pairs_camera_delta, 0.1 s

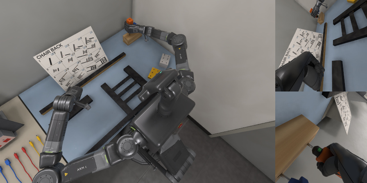R -89 -579 1135, -51 -75 42, -86 47 -19, 0, tips 17 38 121, 22 57 122, 5 44 120, -13 54 122, -27 62 109. L -368 37 817, -32 36 88, -17 89 -43, 0, tips 21 -44 80, 18 -47 124, 6 -43 75, -10 -40 66, -23 -39 60. Base. Camera 930, 7 -42 -90

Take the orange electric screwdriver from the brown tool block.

R: position x=+1 y=-3 z=-7 rotation rx=-0.4 ry=+0.1 rz=+0.0 thumb thumb_x=+3 thumb_y=+33 thumb_z=-18 index index_x=-2 index_y=-18 index_z=-7 middle middle_x=+0 middle_y=-2 middle_z=+0 little little_x=+0 little_y=-5 little_z=-1 | L: position x=+0 y=+0 z=+0 thumb thumb_x=+0 thumb_y=-1 thumb_z=+0 index index_x=+0 index_y=+0 index_z=+0 middle middle_x=+0 middle_y=+0 middle_z=+0 ring ring_x=+0 ring_y=+0 ring_z=+0 little little_x=+0 little_y=+0 little_z=+0 | base forward=+0 left=+0 turn_left=+0.0
